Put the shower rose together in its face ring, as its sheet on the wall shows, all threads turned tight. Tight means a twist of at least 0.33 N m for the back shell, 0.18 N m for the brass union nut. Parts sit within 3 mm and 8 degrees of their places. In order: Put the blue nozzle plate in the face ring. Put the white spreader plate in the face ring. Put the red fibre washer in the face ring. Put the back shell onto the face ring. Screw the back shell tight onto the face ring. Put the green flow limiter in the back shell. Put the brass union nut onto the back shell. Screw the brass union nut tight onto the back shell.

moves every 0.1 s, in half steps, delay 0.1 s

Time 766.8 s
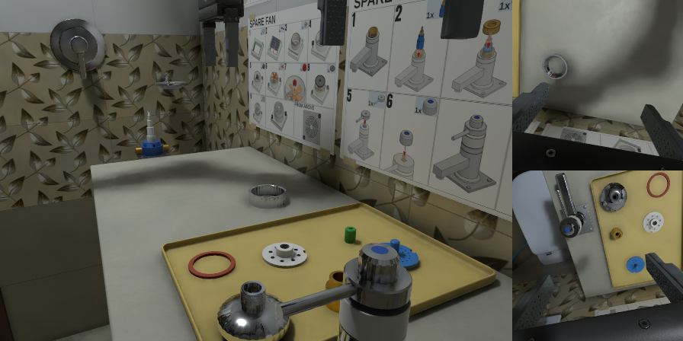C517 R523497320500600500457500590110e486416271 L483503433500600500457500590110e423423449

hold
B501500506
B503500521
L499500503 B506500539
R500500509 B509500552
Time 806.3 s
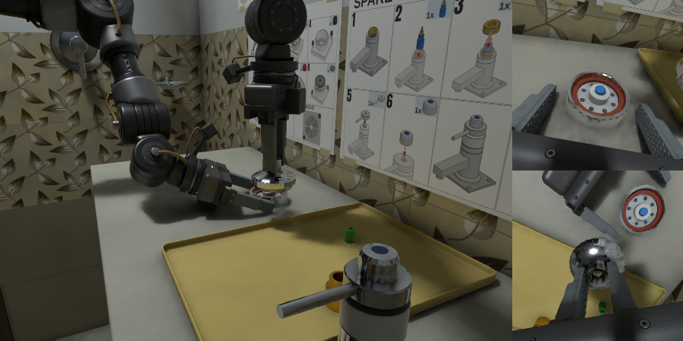C517 R507542395500600500536500593024e504447339 L504563412591537518520500402096e428480438

R494528596500472500500
R493532573502482499500
R497530543
R500522520
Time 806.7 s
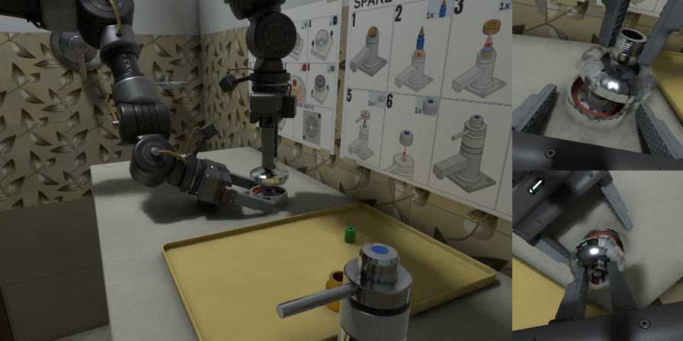C517 R505548411500600500522500598024e496453355 L504563412591537518520500402096e428480438

R501512506
hold
hold
hold
hold
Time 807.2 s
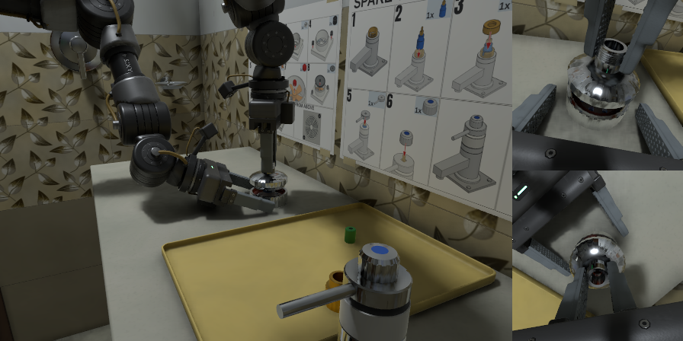C517 R505549412500600501522499598024e495454356 L504563412591537518520500402096e428480438

R502500499
R504500498
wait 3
R501502502 L503504501
R501506502 Le496508506
R498510501498498501500 L503506503
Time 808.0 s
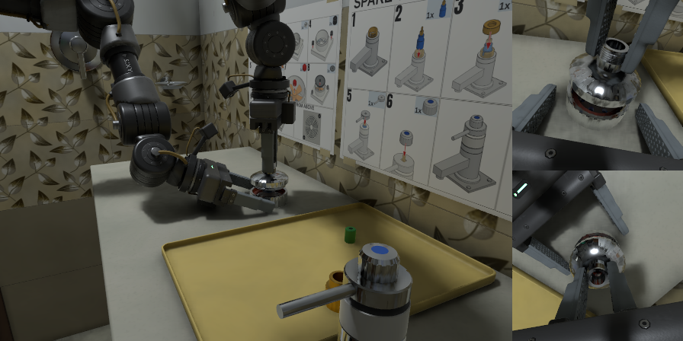C517 R506549412500600501522499597024e495454356 L504563412591537518519500402096e428480438

R498510501 L503508503e493514510
R501510502 L505510502e491516510
R503510501 Le494516507
R503512501
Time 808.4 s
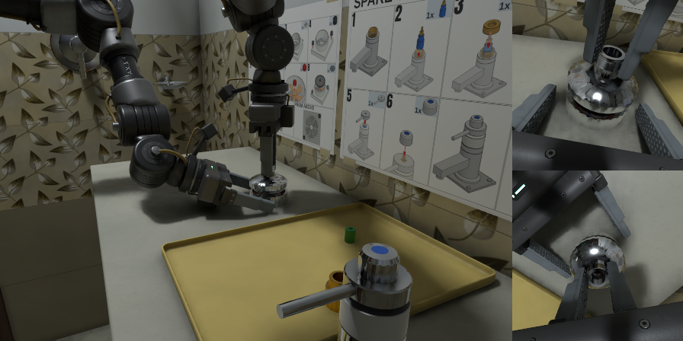C517 R505551412500600500521500598024e495455357 L504563412591537518519500402096e426482440

R503512501
R503510501
R501506502
hold
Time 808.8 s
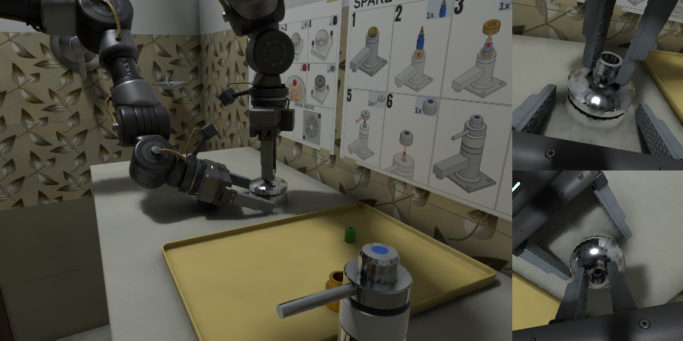C517 R505553412500600500521500598024e495457357 L504563412591537518519500402096e426482441

L505512502
hold
L505512502499500503469
hold
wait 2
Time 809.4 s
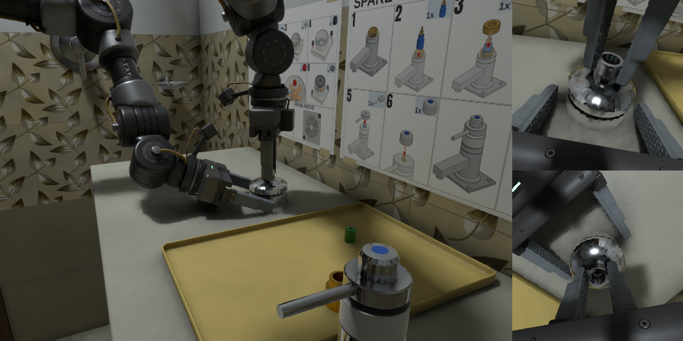C517 R505553412500600500521500598024e495457357 L504563412591537518520500402077e426482441

hold
hold
R501506502500508500500
R501506502500546500500 L504512500499502503491
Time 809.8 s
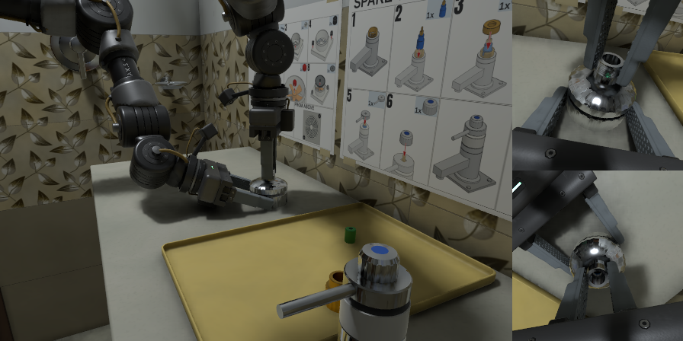C517 R505553412500600500523500597024e495457357 L504563412591537518520500402071e426482441

R501506502500586500500
R501506502500610500500
R501506502500618500500
R502506504500618500500
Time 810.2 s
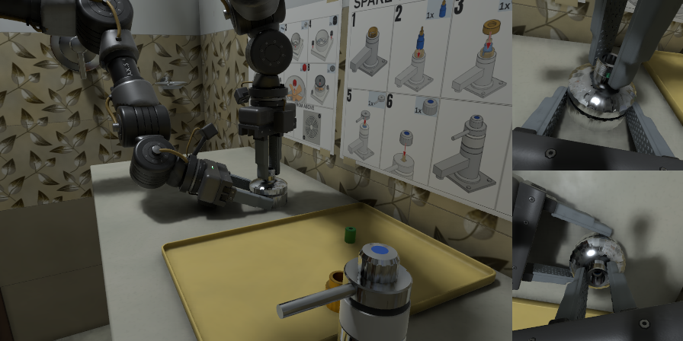C517 R505553412501600500572500569024e495460356 L504563412591537518520500402070e426482441

R502506504501616502500e504516498
R502506504502616499500e502500499
R502506504502618499500
R502506504502616499500e504500498
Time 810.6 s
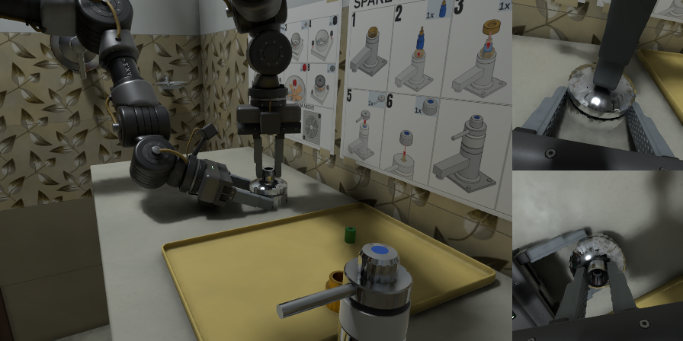C517 R505553412501600499600499495024e496463356 L504563412591537518520500402070e426482441

R502506504500618500500e499498503
R503506503500618500500
R503504503500616500500e503504501
R503504503502616499500e502494499
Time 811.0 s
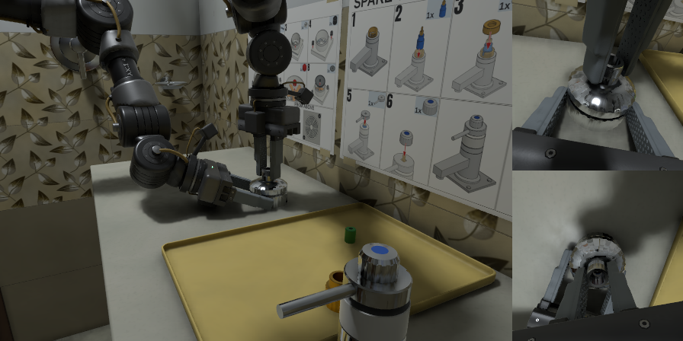C517 R505553412500600499565499424024e496463356 L504563412591537518519500402070e426483441

R503504503502616499500 Le497506499
R501504502500618500500e501502502
R501504502500616500500e499496503
R501504502500614500500e501498502
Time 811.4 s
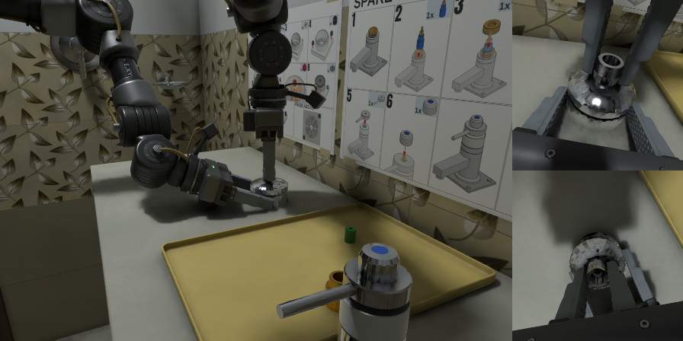C517 R505553412501600500489500401024e496463356 L505563412591537518519500402070e426482441

R501504502500616500500e499502503
R501504502501616502500e502502499
R501504502501616502500e502502499
R500504500500616500500e502504499
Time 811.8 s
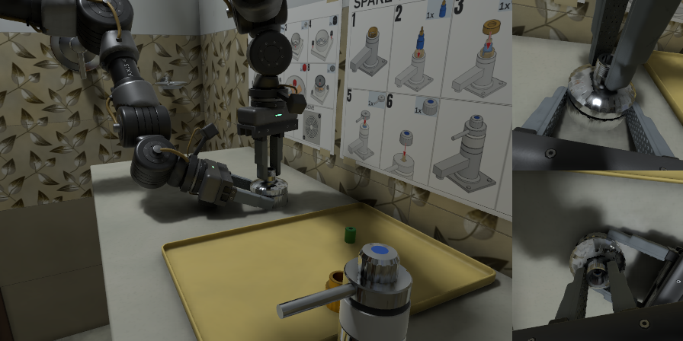C517 R505553412500600500421500439024e496463356 L505563412591537518519500402070e426482441

R500504500500616500500e502502499
R500504500500616500500e502504499
R500504500500616500500e498498501
R500504500500616500500e503504501
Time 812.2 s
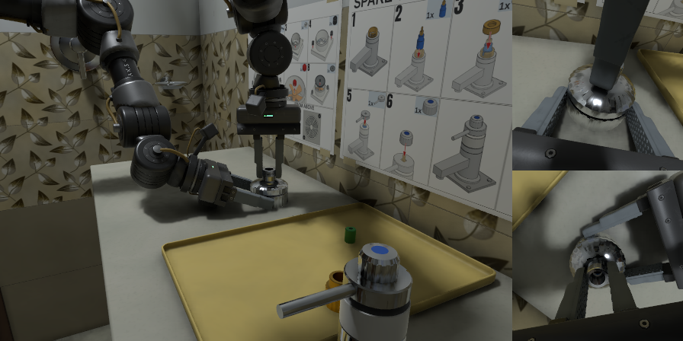C517 R506553412501600500401501515024e496463356 L505563412591537518519500402070e426483441

R500504500500616500500e500504500
R500504500501616502500
R500504500501608502500
R498504501500570500500
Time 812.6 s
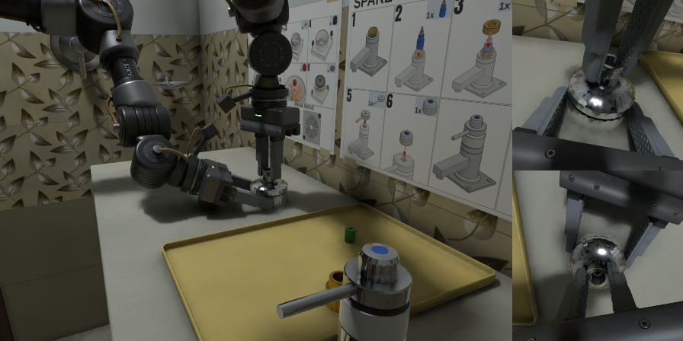C517 R506553412501600500442501582024e496464356 L505563412591537518519500402070e426482441

R498504501500530500500
hold
hold
R503502501500500500500
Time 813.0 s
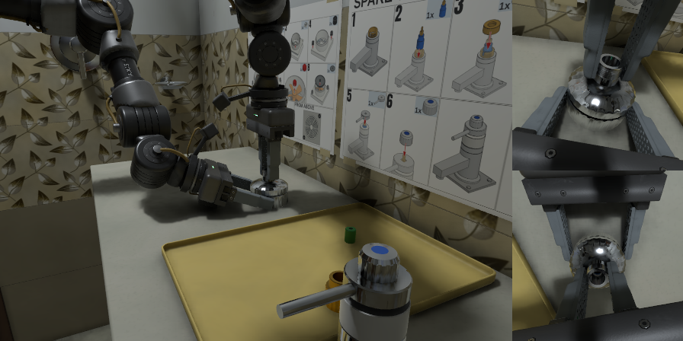C517 R506553412501600500462501593024e496466356 L505563412591537518519500402070e426482441

hold
hold
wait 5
R503502501500500500510
R503502501500500500509
